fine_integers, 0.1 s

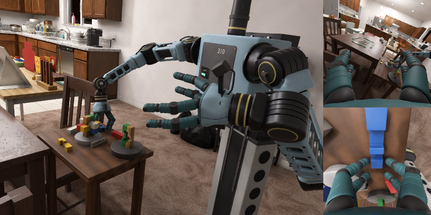R 428 -399 773, -7 27 -96, -97 -24 0, 34, tips 18 -25 131, 19 25 131, -19 25 131, -19 -25 131. L 406 267 1125, 65 -76 -7, -69 -63 36, 112, tips 19 66 131, 19 -66 131, -19 -66 131, -19 66 131. Base. Camera 602 697 1251, -38 -88 -30, -92 36 11
42811,-39939,77281,-23206,18257,3268,3422,1846,-2510,13133,1857,2532,13086,-1857,2474,13087,-1857,-2470,13087,40630,26725,112540,18009,-4575,14129,11170,1857,6612,13103,1857,-6616,13100,-1857,-6616,13100,-1857,6615,13100,0,0,0

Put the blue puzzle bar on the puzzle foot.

42829,-39945,77298,-23201,18259,3256,1163,1846,-1310,13133,1857,1432,13086,-1857,1374,13087,-1857,-1370,13087,40619,26725,112547,17999,-4578,14140,11170,1857,6612,13103,1857,-6616,13100,-1857,-6616,13100,-1857,6616,13100,9,-17,5
